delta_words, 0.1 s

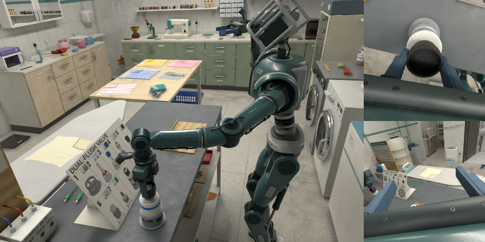R 216 245 1557, -95 7 -30, -30 -3 95, 110. L -160 653 739, 0 100 0, 25 0 97, 57. Base. Camera 817, -3 46 89, 100 6 0

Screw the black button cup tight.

R left 2 near 1 tipaway 0 L left 1 down 10 away 1 tipnear 1 cw 28 close 10 B500500500
